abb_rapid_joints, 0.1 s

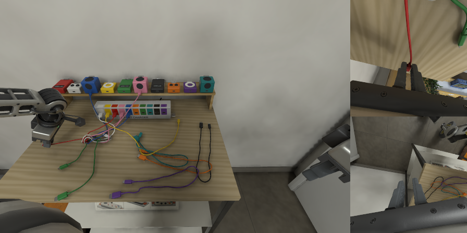R joints 84 54 -79 122 88 -88 16, 392 -167 194, 11 14 -98, -78 63 0, 19. L joints 51 95 -82 99 -117 78 -45, 243 609 52, -25 43 -87, -86 -51 0, 11. Torso joints 463. Base. Head 25 42. Camera 116 35 503, 67 31 -67, 42 -91 0
T_ROB_R: MoveAbsJ [84.2,54.0,-78.6,121.5,87.8,-87.7,15.9], vmax, fine, tool0;
T_ROB_R: g_MoveTo 18.8;
T_ROB_L: MoveAbsJ [51.3,94.8,-82.4,98.9,-116.5,78.2,-45.5], vmax, fine, tool0;
T_ROB_L: g_MoveTo 10.8;
Set_torso [463.2];
Set_base [0.0,0.0,0.0];
Set_head [24.9,42.1];

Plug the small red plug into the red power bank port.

T_ROB_R: MoveAbsJ [84.2,54.0,-78.6,121.6,87.8,-87.7,16.0], vmax, fine, tool0;
T_ROB_L: MoveAbsJ [50.1,98.0,-83.3,98.8,-114.4,76.5,-44.7], vmax, fine, tool0;
T_ROB_L: g_MoveTo 0.0;
